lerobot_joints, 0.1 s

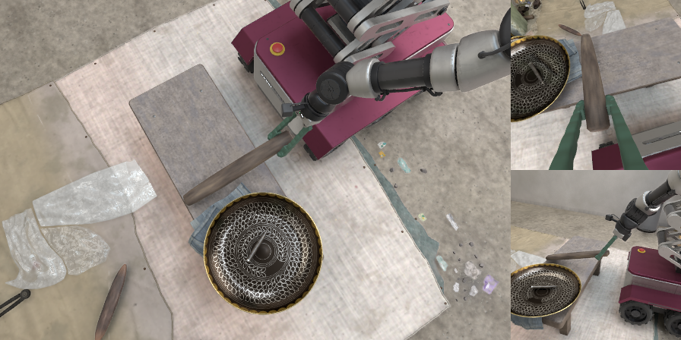R joints -76 103 -40 107 162 34 107, 441 189 121, 49 -5 -87, -10 -100 1, 36. Torso joints 20. Camera 661 407 1023, -14 -21 -97, -83 56 0
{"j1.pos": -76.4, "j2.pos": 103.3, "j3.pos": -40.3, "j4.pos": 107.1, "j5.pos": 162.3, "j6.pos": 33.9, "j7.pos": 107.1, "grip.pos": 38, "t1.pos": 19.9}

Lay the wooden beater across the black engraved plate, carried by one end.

{"j1.pos": -77.4, "j2.pos": 103.9, "j3.pos": -40.5, "j4.pos": 107.3, "j5.pos": 163.6, "j6.pos": 33.8, "j7.pos": 107.1, "grip.pos": 28, "t1.pos": 20.0}
